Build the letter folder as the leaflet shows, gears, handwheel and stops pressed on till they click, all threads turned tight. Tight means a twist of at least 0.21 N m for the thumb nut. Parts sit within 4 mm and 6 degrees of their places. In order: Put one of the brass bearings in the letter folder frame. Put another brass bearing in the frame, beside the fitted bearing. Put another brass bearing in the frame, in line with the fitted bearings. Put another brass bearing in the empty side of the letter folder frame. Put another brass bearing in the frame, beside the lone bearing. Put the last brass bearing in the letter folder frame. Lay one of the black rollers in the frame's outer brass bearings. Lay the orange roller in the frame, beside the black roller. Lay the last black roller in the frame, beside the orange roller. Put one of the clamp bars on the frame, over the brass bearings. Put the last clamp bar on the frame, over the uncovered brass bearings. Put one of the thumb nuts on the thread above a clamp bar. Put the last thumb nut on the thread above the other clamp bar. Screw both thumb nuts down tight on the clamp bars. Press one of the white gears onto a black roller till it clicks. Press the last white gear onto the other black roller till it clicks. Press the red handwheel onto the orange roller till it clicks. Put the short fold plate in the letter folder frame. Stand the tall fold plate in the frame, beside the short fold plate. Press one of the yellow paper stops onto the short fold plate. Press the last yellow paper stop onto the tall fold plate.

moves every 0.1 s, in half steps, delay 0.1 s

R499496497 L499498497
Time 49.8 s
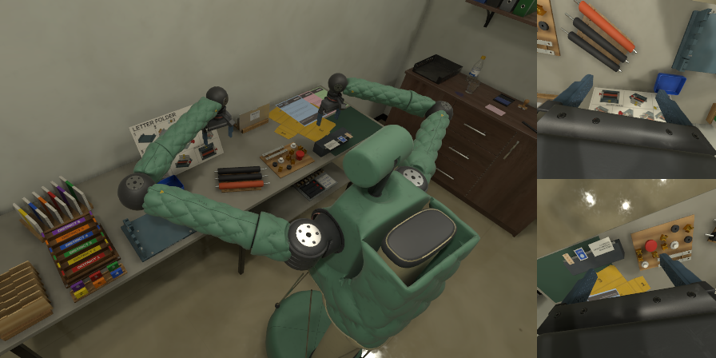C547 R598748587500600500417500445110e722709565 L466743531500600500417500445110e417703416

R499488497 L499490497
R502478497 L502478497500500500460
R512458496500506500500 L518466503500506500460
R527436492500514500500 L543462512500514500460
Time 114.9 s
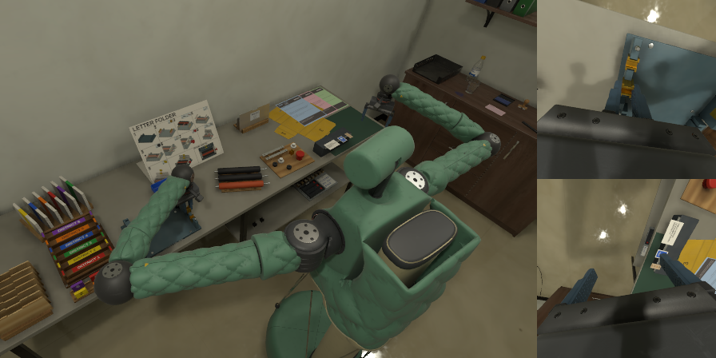C547 R655740581500600500408500538110e763719524 L437798474499600500423500436018e417724350

L501522498
L501516498
hold
hold
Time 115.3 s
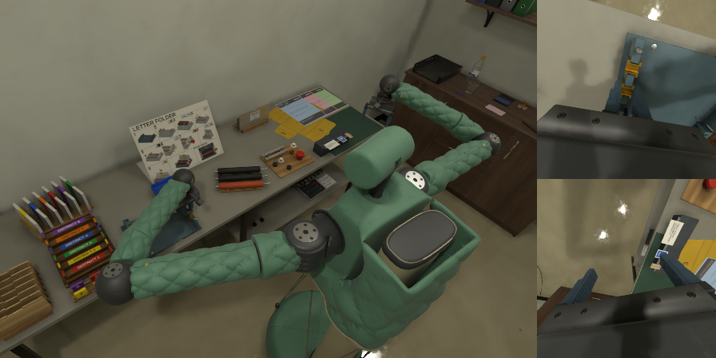C547 R655740581500600500408500538110e763719524 L437803474499600500423500436018e417725351

hold
L501498498500502500511
hold
L499498497500500500500
hold
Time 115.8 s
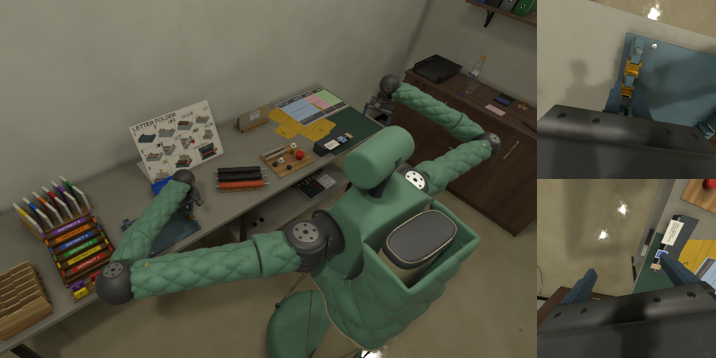C547 R655740581500600500408500538110e763719524 L437803474499600500423500436029e417725351

L499490497
L501478498
L505454503500498500500
L510428510500496500500
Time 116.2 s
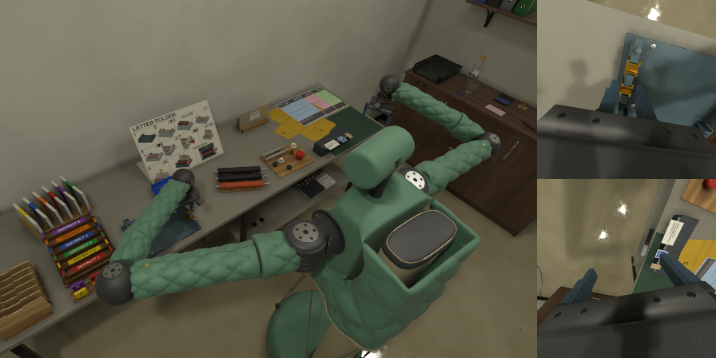C547 R655740581500600500408500538110e763719524 L437800474500600500423500436029e417724351

L526420525500490500500e491480538
L550430547500482500500e485480567
L571448566500474500500
L580472575500470500500
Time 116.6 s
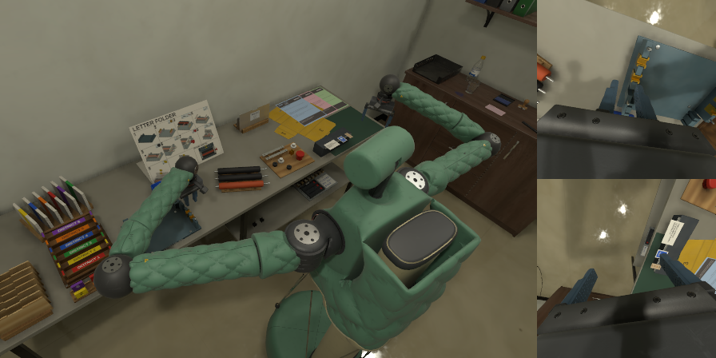C547 R655740580500600500408500539110e763719524 L447785483499600500431500427029e414720361

L584488580500468500500
L584498580500468500500
L585500581501468498500e497506627
L585500578501470498500e503502626
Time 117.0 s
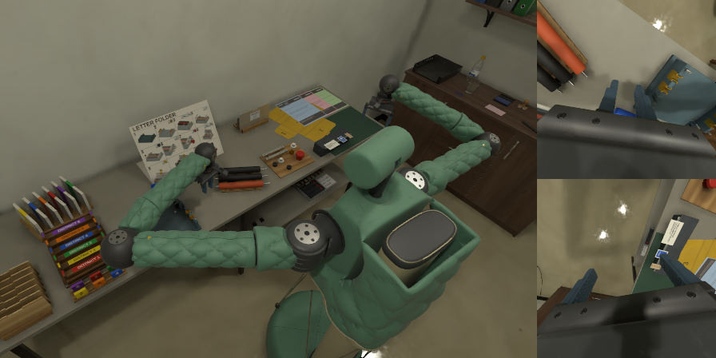C547 R655741581500600499408500538110e763719524 L462784498499600500447499415029e413721385

L585498578501470498500e509502628
L582500578500468500500e512510623
L580498577502468501500e520508623
L582500578502470501500e526508625
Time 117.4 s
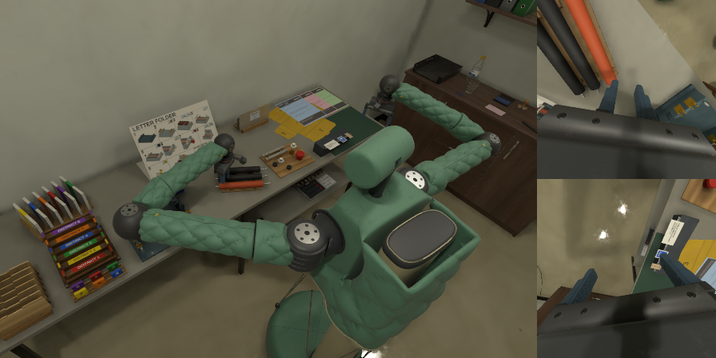C547 R655740581500600499408500538110e763718524 L479784515500600499468499405029e415722410

L581500576501470498500e530510618
L583496577501468498500e538510621
L585498578502468501500e540506618
L580500577502470501500
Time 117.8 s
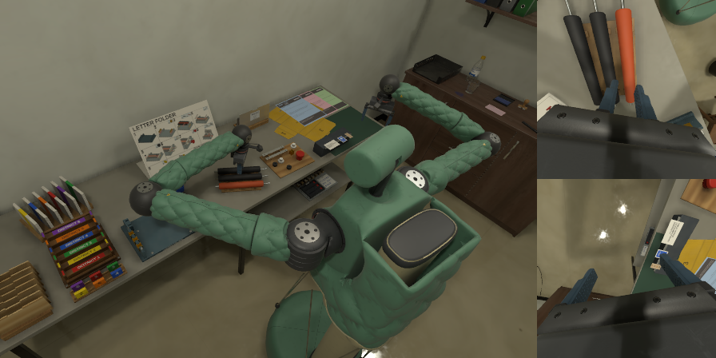C547 R655740581500600500408500538110e763718524 L497784531500600499490499401029e422723433

L582500578501470498500
L584496580501470498500
L580498577502470501500
L580498577502470501500
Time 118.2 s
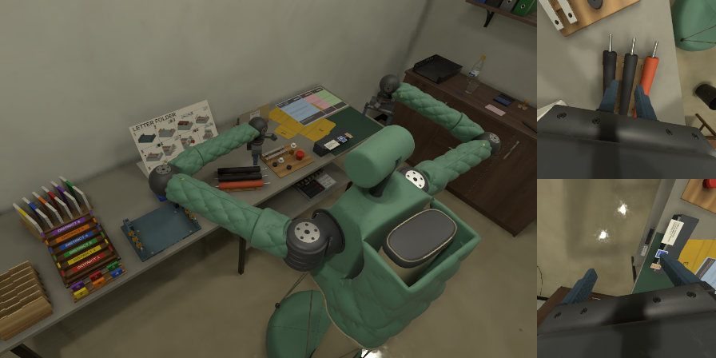C547 R655741581500600500408500538110e763719524 L516785550499600499514499401029e433724455

L581498576503468499500e570506599
L583498577503468499500e576502598
L582498578503470499500
L582498578500470500500
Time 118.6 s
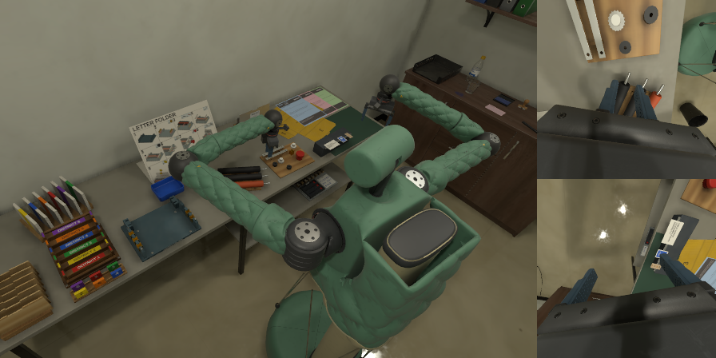C547 R655741581500600500408500538110e763719524 L531785565499600500534500406029e447724474

L582498578500470500500
L583500577503468499500
L580506575503470499500
L580516575503470499500
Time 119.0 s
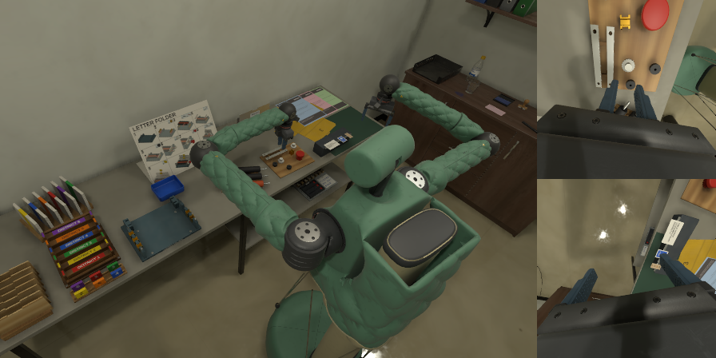C547 R655741581500600500408500538110e763719525 L550786584500600499556500417029e464726490

L571536566502474501500
L556560553502478501500
L533564533500486500500
L513550514503494499500
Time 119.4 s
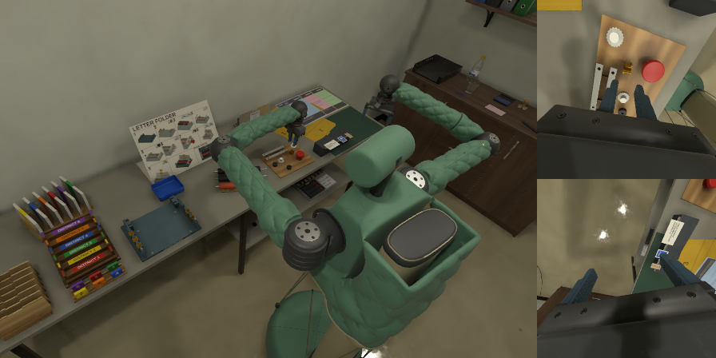C547 R655741581500600500408500538110e763719525 L562795595499600499568500426029e479731500

L502528501
hold
L499500497
L501498498500500500500
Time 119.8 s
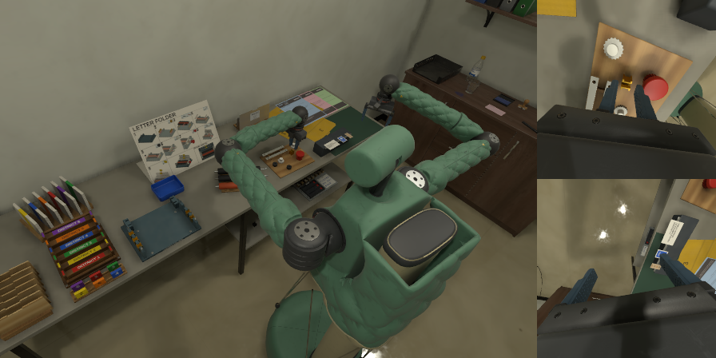C547 R655740581500600500408500538110e763719525 L563800596500600500569500427029e480734500

hold
L499500497
L498506496
L499516494
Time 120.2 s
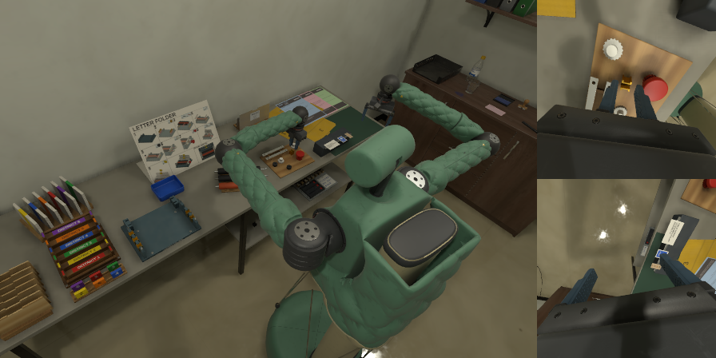C547 R655741581500600500408500539110e763719525 L563801596499600500569500427029e480734500

L501528496
L502530497
L499524497498500499500
L499512497
